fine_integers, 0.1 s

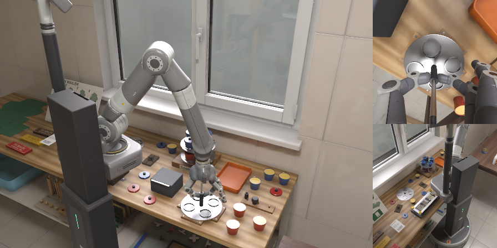R 281 -328 69, 0 0 -100, 77 -64 0, 11, tips 0 -20 158, 30 94 176, 0 14 159, -30 94 176. Base. Camera -635 -1139 1098, 62 62 -48, 70 -71 0
28081,-32766,6924,28426,13339,54,1130,0,-2044,15777,3034,9444,17615,0,1417,15900,-3034,9444,17615,0,0,0

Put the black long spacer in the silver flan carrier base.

28084,-32775,7013,28418,13341,53,0,0,-1744,15677,3034,9514,17616,0,917,15700,-3034,9514,17616,1,0,0
